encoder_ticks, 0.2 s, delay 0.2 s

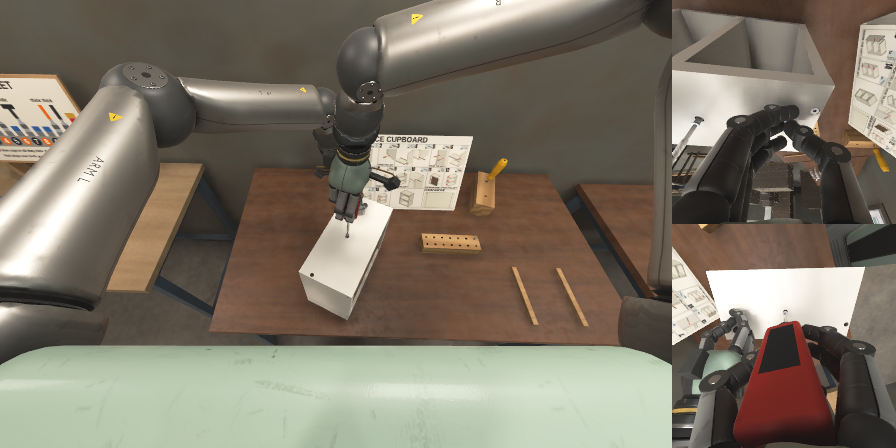R joints 119 14 -115 109 -63 20 28, 465 -26 404, 2 3 -100, -92 40 -1, 36, tips 0 -22 143, 23 27 146, 0 31 146, -23 -15 137. L joints 94 5 -116 69 -51 29 -44, 564 -64 279, -15 -34 -93, 91 -42 1, 0, tips 0 8 144, 23 7 140, 0 -6 147, -23 -2 145. Torso joints 921. Base. Head 0 57. Camera 120 0 854, 54 0 -84, 0 -100 0
3402,2211,740,3293,1334,2272,2361,36,0,-22,143,23,27,146,0,31,146,-23,-15,137,3118,2110,727,2834,1469,2374,1547,0,0,8,144,23,7,140,0,-6,147,-23,-2,145,921,0,0,2048,2049,2700

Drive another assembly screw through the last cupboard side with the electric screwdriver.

3387,2206,720,3288,1350,2262,2377,20,0,14,123,23,3,139,0,4,138,-23,-16,136,3109,2105,722,2818,1471,2386,1540,0,0,6,143,23,-2,146,0,-2,145,-23,-2,146,920,0,0,2048,2049,2700
